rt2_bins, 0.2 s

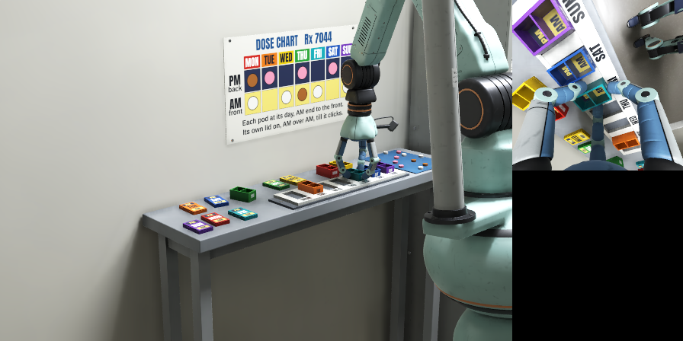R 403 -82 883, 1 0 -100, -52 86 0, 36, tips 0 -27 147, 21 12 146, -23 14 147. Base. Camera -861 1261 1416, 75 -60 -28, -63 -78 -2

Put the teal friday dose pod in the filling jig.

0 128 128 128 128 128 128 183 128 128 128 128 128 128 127 129 128 128 128 128
